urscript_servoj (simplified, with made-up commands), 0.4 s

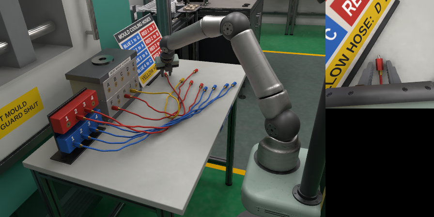R joints 33 32 11 85 -33 41 53, 620 -335 17, 28 -42 -87, -84 -55 0, 29. Torso joints 347. Base. Camera 47 943 664, 37 -77 -52, -92 -39 -8
servoj([0.5744, 0.5668, 0.1986, 1.4805, -0.5786, 0.7228, 0.9255])
rq_move(188)
set_torso([0.347])
set_base([0.000, 0.000, 0.0000])

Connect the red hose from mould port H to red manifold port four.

servoj([0.5721, 0.5666, 0.1976, 1.4826, -0.5796, 0.7215, 0.9283])
rq_move(255)
